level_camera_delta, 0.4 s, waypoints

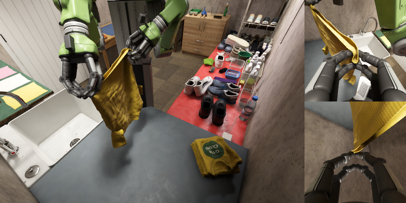R -190 245 295, 10 72 -69, 100 -7 7, 0, tips 18 -9 146, 18 7 145, -18 6 144, -18 -5 144. L -104 272 566, -77 57 -29, -48 -21 85, 0, tips 18 8 144, 18 -8 143, -18 -5 143, -18 5 142. Base. Camera 1621, -3 69 72, 100 5 0

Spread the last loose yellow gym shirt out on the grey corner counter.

R499501500500500500500t500511495i500485493m500487494r500514493 L499500500500500500500t500478487i500531480m500528482r500472482 B500500500
